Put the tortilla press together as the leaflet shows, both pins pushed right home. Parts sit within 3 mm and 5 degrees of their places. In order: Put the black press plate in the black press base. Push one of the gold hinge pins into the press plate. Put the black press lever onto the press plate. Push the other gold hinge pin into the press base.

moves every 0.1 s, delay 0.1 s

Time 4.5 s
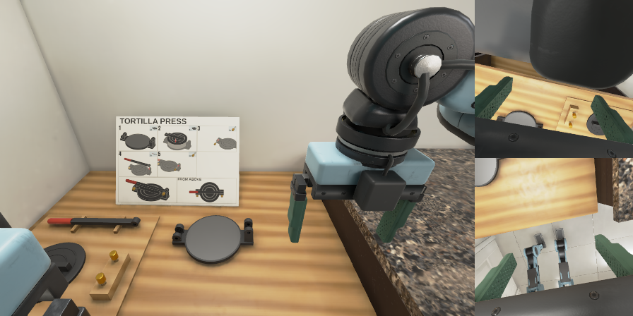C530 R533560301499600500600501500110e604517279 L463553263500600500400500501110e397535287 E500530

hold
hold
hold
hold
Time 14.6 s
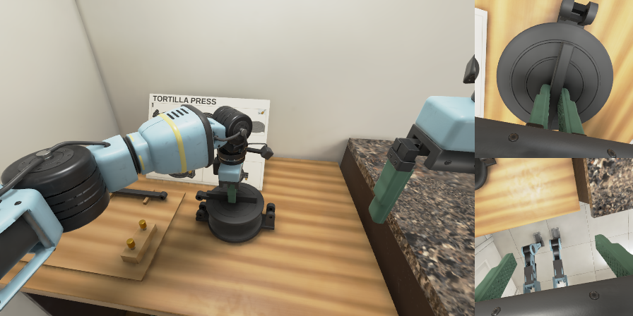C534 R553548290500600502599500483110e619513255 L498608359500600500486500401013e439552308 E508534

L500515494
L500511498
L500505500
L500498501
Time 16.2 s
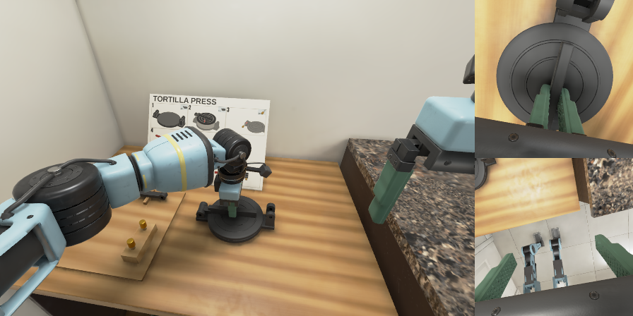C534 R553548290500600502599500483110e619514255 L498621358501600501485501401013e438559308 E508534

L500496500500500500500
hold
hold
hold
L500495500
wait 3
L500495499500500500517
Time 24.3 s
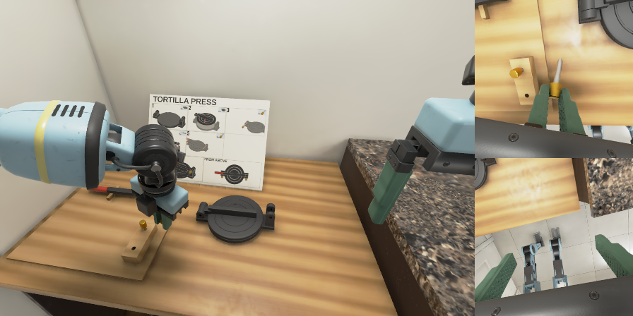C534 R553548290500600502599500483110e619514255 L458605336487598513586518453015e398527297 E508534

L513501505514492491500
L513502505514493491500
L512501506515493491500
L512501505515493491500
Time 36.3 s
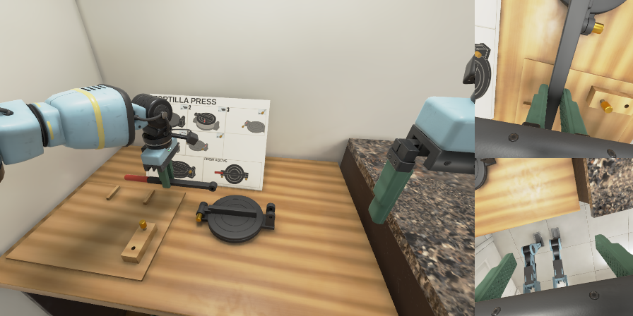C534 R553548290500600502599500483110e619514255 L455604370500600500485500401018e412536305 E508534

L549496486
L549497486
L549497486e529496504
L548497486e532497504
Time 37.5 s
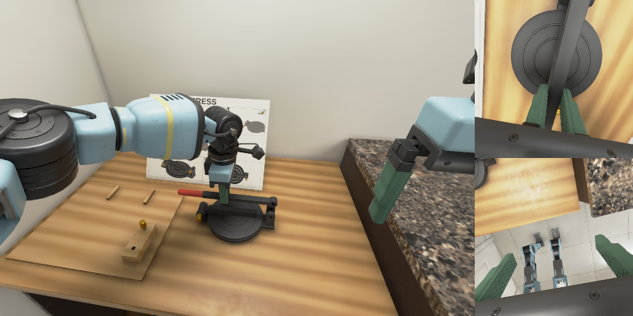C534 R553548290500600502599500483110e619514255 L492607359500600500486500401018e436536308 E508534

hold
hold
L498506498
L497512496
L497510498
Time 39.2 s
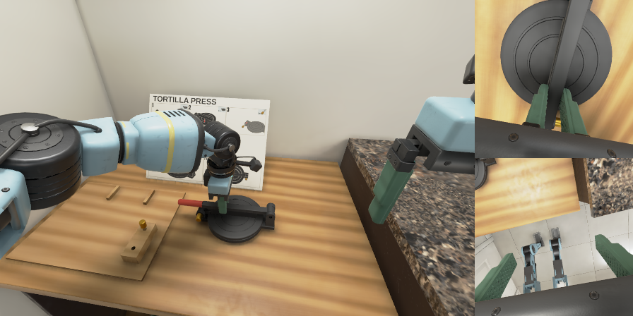C534 R553548290500600502599500483110e619514255 L491616358500600500486500401018e435541309 E508534

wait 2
L502499499
L503498499
L503499499
L501501499
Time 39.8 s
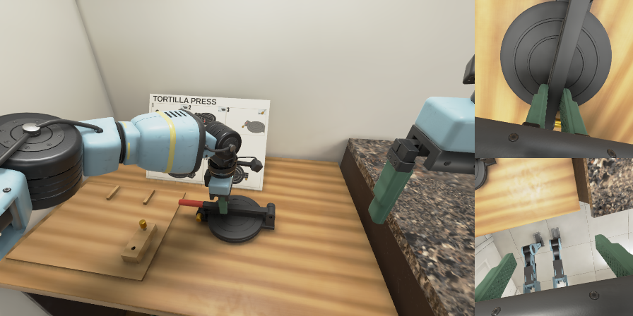C534 R553548290500600502599500483110e619514255 L492616358500600500486500401018e436541309 E508534

L500502499
hold
hold
L498500499
L497500499
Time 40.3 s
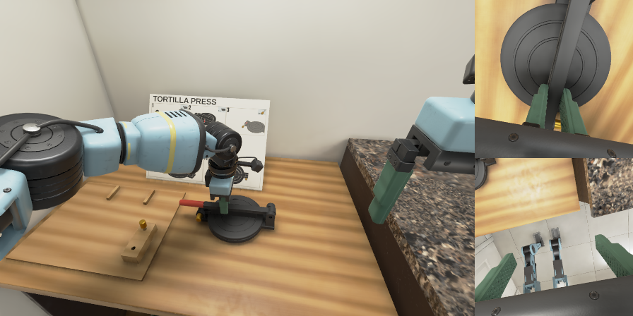C534 R553548290500600502599500483110e619514255 L492617358500600501486501401018e435541309 E508534

L497502499
L498503500
L498504500
hold
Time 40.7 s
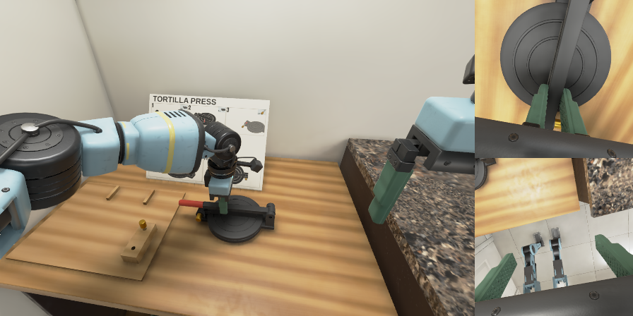C534 R553548290500600502599500483110e619514255 L492617358500600501486501401018e435541309 E508534

hold
L500499500500500500500
hold
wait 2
L500500501500500500512
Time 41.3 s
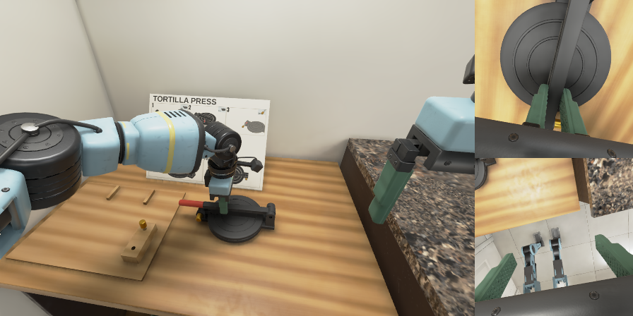C534 R553548290500600502599500483110e619514255 L492616358500600501486501401018e435541309 E508534

hold
hold
hold
L499497499
L499487499499500500500
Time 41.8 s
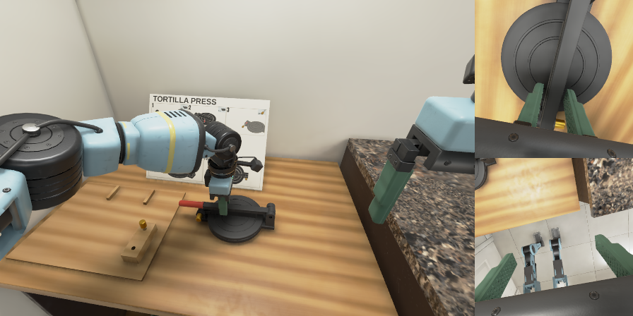C534 R553548290500600502599500483110e619514255 L492616358500600501486501401030e435541309 E508534

L496477499499500501500
L492473498499498504500
L486477497498495506500
L479487495498491510500
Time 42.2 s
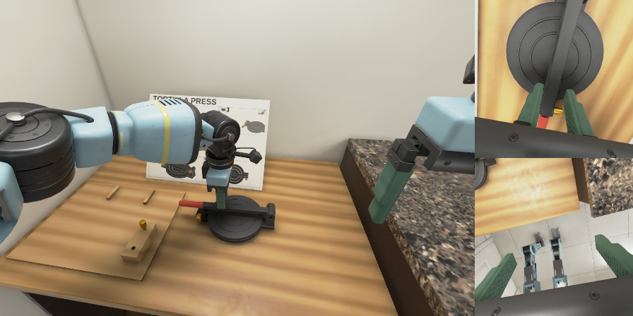C534 R553548290500600502599500483110e619514255 L490608358498600500487499401030e434536308 E508534

L473496494497489513500
L471499493497489513500
L471499494497489513500
L471499493497489514500
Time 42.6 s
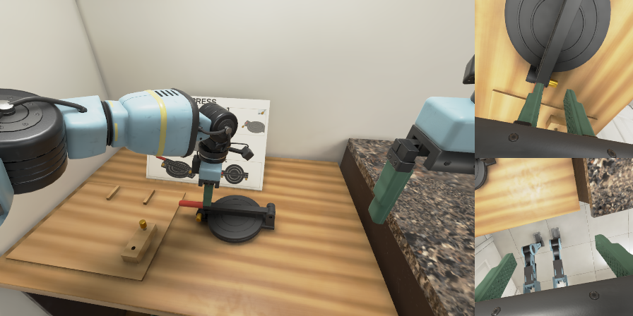C534 R553548290500600502599500483110e619514255 L479605355482598495503495400030e433533308 E508534

L472498493497489514500
L472498493497489513500
L472498493497489513503e502498500
L472498493497489513500e504499501
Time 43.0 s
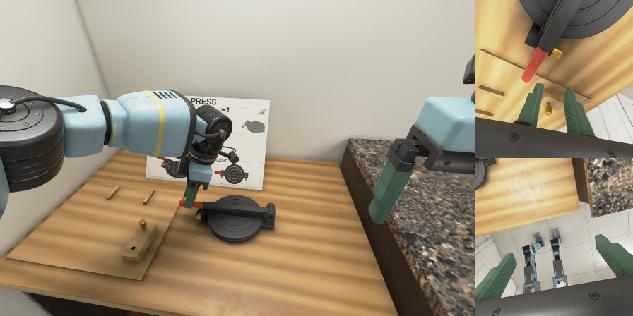C534 R553548290500600502599500483110e619514255 L467604352464592486521493402030e433532308 E508534

L472498493497489513500
L472498492497489513500
L472498492497489514500
L473498493497489514500
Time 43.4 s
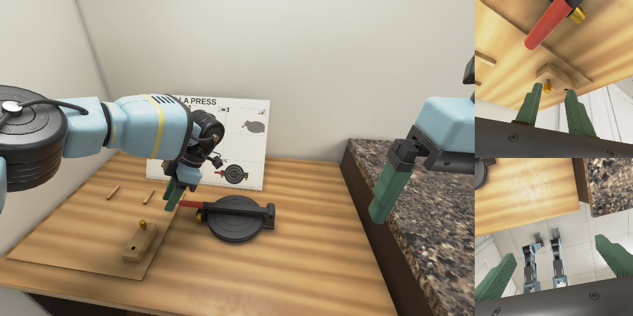C534 R553548290500600502599500483110e619514255 L454603349451583475538495408033e433532308 E508534

L477500494497490512500
L484505495498493508500
L491507497499496504500
L496505499
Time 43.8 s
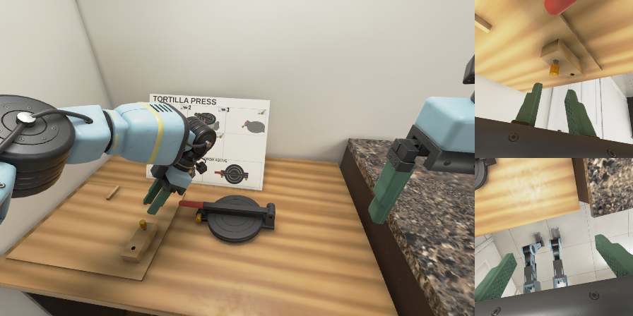C534 R553548290500600502599500483110e619514255 L444604347442573465552500414033e434536308 E508534

hold
hold
L497508498
L493517496500500500497
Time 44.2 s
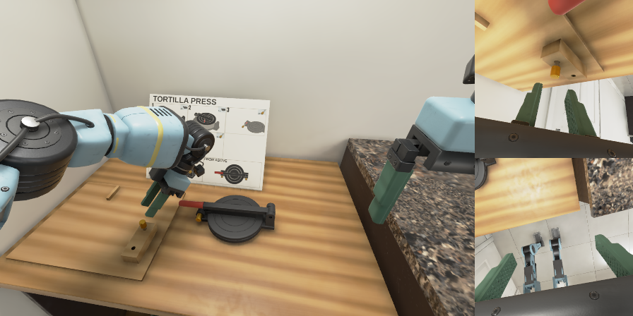C534 R553548290500600502599500483110e619514255 L443605346441572463553500415033e433537308 E508534

L490519495
L491516495
L492513495
L492510495
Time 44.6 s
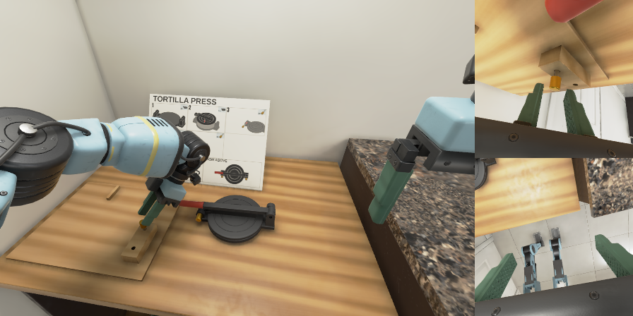C534 R553548290500600502599500483110e619514255 L440612345441572463553500415030e430539308 E508534

L495506497
hold
hold
L500500500500500500470
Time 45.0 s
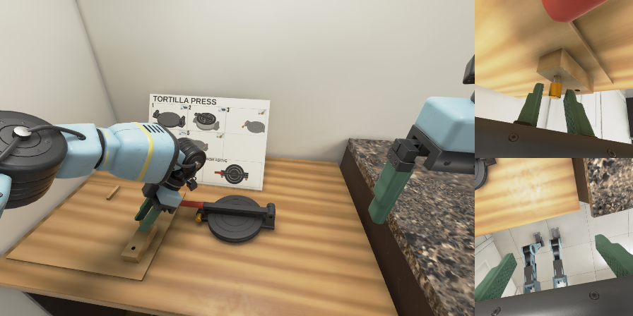C534 R553548290500600502599500483110e619514255 L438615343441572463553500415030e428540308 E508534

hold
hold
hold
hold
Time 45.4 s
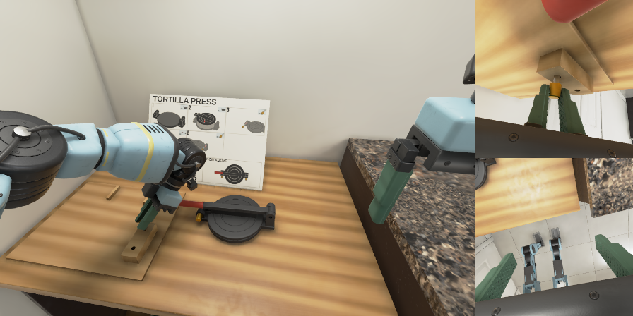C534 R553548290500600502599500483110e619514255 L438615343441572464553500415015e428540308 E508534

hold
L500487500
L501473500
L503465500501500499500
Re500500500 L507467499502499498500e497475495
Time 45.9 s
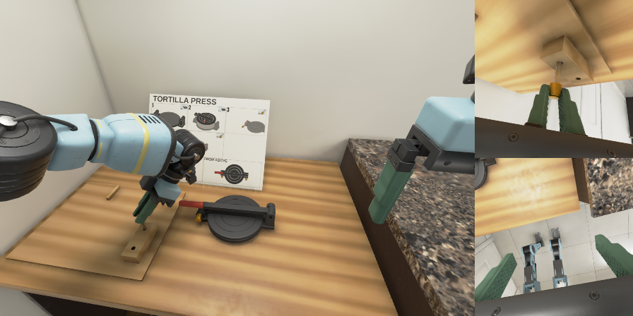C534 R553548290500600502599500483110e619514255 L438607343442573464553500415015e427537308 E508534

L516477498507496496500
L524491497511494494500
L529500496513493492500
L531503496514493491500
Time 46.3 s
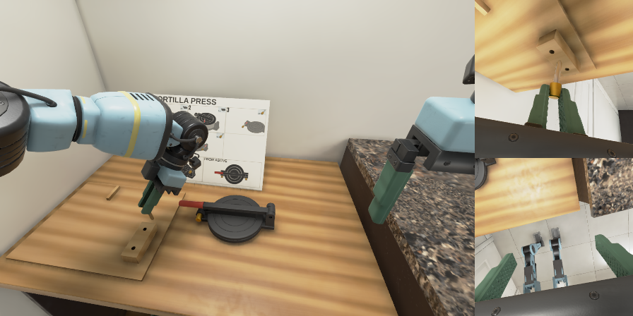C534 R553548290500600502599500483110e619514255 L446600342449581470558506419015e425528306 E508534

L531504496514493490500
L531505497514492490500
L532504497515492490500
L532503497515493491500
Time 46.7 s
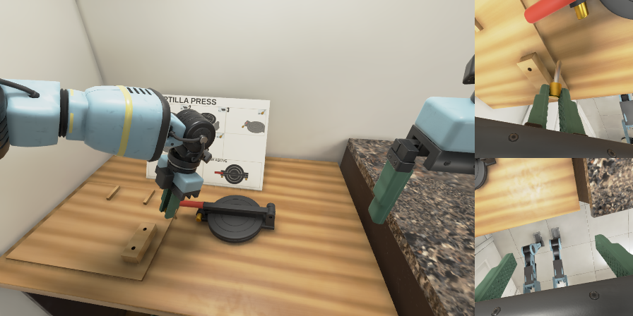C534 R553548290500600502599500483110e619514255 L459602340464592484568514428015e422524304 E508534

L531503497514493491500
L532503497514492490500e502490497
L532503498515492490500
L531503497515493491500
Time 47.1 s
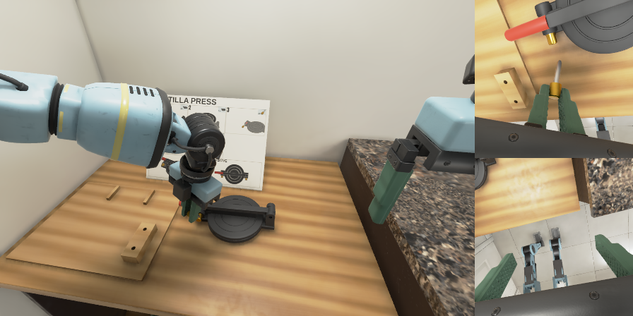C534 R553548290500600502599500483110e619514255 L473603339479598501578517440015e422520303 E508534

L531503497515493491500
L531502498515493490500
L531502498514493490500
L531501498514492491500
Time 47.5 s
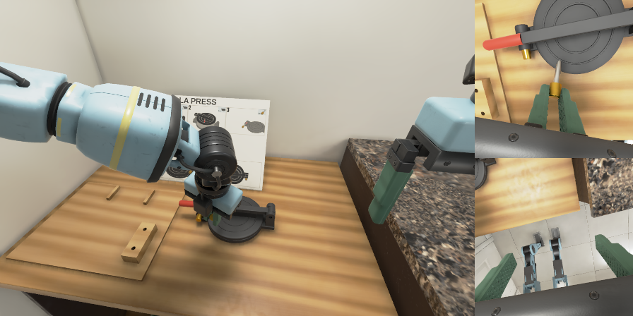C534 R553548290500600502599500483110e619514255 L487604338492597522586518452015e425517302 E508534

L530501497515492491500e514502502
L530501498515493491500e513505503
L530501498515493490500
L531500498515492490500
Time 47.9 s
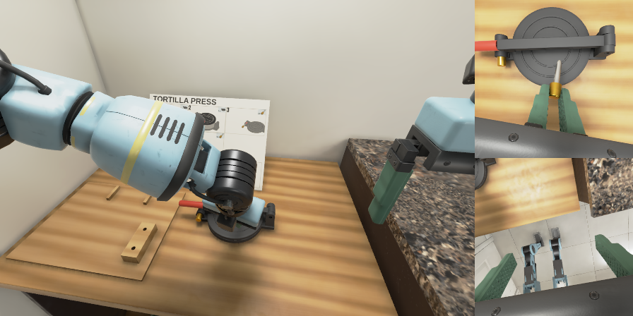C534 R553548290500600502599500483110e619514255 L500605337502591542593514466015e431517303 E508534

L531501497515492490500
L530501497515492491500
L527503498514493491500
L525507498512494492500
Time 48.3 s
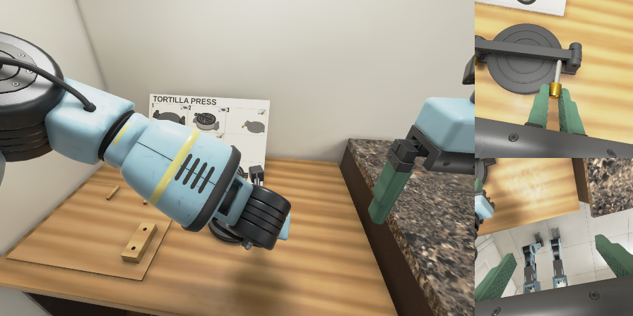C534 R553548290500600502599500483110e619514255 L514606335508579561598506479015e443519303 E508534

L518514498509495494500
L512520498506497496500e520516501
L506523500504498498500
L502522500502499499500
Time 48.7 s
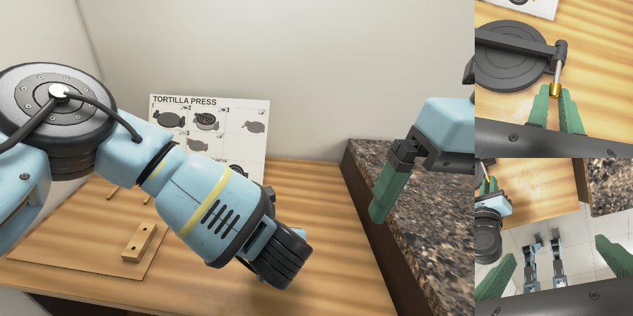C534 R553549290500600502599500483110e619514255 L521613334510570570599500485015e453526304 E508534

L500515499
hold
L500500500
hold
hold
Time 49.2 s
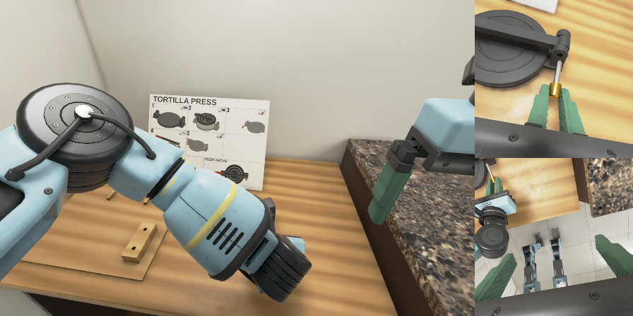C534 R553549290500600502599500483110e619514255 L521618334511569571599500486015e455531305 E508534

L499500503500501500500
L499500505
L499500505501501500500
L500501505
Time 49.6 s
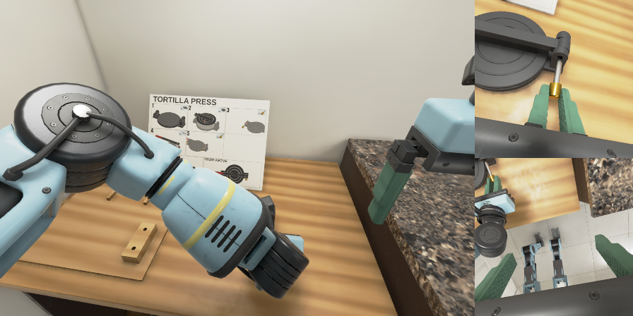C534 R553549290500600502599500483110e619514255 L521618336511569571599500485015e455531305 E508534

L500501505
L500500505
L501500506
L501500506
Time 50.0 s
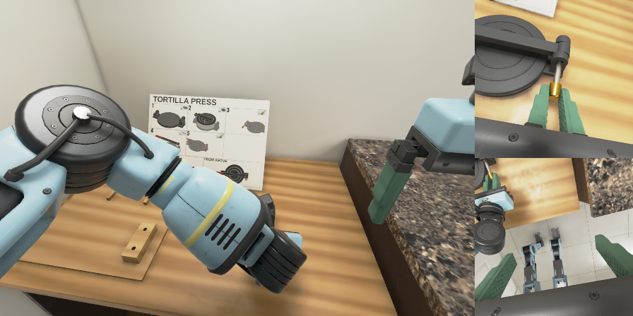C534 R553549290500600502599500483110e619514255 L521618338512569572599500484015e454532305 E508534

L501500505
L501500505
L501500505
L500500505
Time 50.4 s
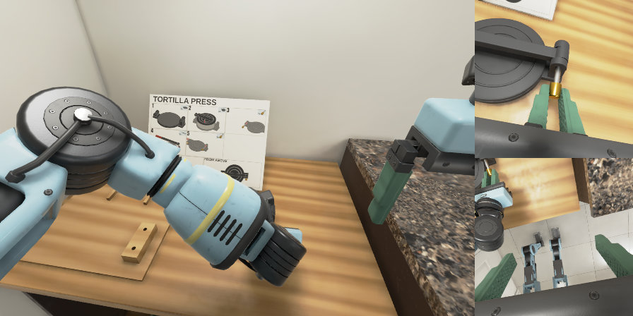C534 R553549290500600502599500483110e619514255 L522618340512569572599500484015e454532305 E508534

L500500506e501498500
L501500506
L501500506
L501500505
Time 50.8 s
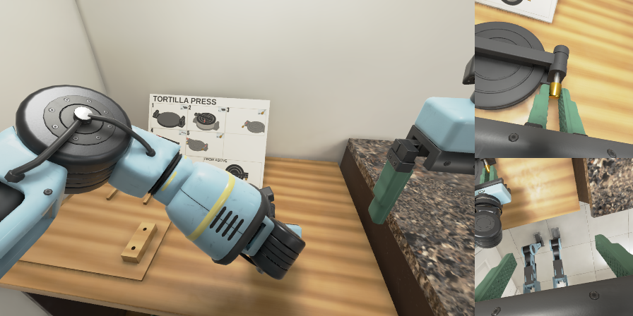C534 R553548290500600502599500483110e619514255 L522617343512569572599500484015e454532305 E508534

L501500505
L500500505
L500500505
L501500506
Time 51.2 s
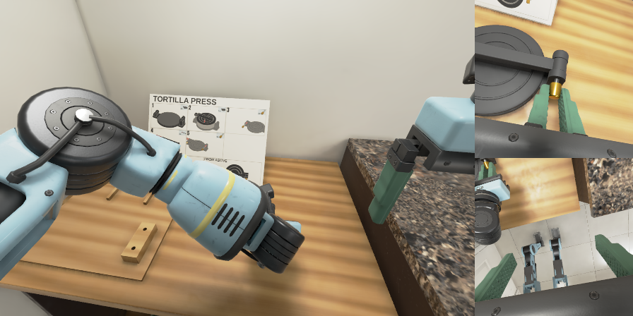C534 R553548290500600502599500483110e619514255 L522617345512569572599500484015e454532305 E508534

L501500506
L501500505
hold
hold
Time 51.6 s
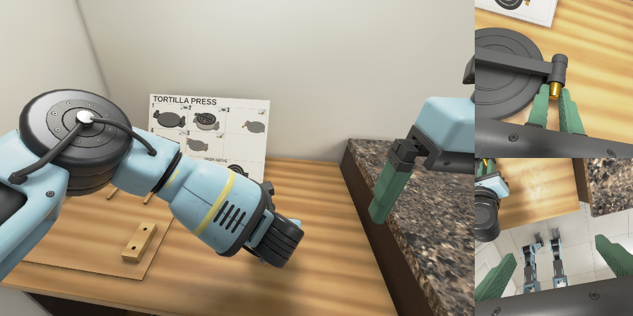C534 R553548290500600502599500483110e619514255 L523618347512569571599500484015e454533306 E508534

hold
L500500501500500500500
hold
hold
hold
L500500500
hold
hold
hold
L500500500500500500510
L500500500500500500507
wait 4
